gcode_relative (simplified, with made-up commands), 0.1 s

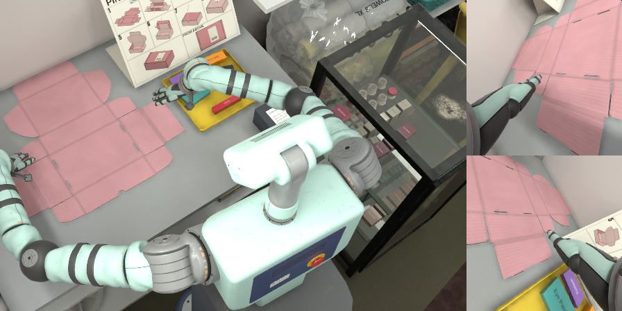R 565 -44 911, -16 -10 -98, 82 54 -19, 23, tips 46 87 62, 23 118 85, 3 129 86. L 546 456 918, -22 9 -97, -88 41 24, 25, tips 47 -87 63, 22 -120 82, 3 -129 86. Base. Camera -290 377 2340, 39 -30 -87, -50 -86 7

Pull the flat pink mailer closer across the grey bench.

T1 G91 G1 X7.1 Y12.4 Z-2.8 A0.2 B0.1 C0.9 S23.9
T2 G91 G1 X0.7 Y5.8 Z-5.1 A0.1 B0.4 C-0.7 S25.6
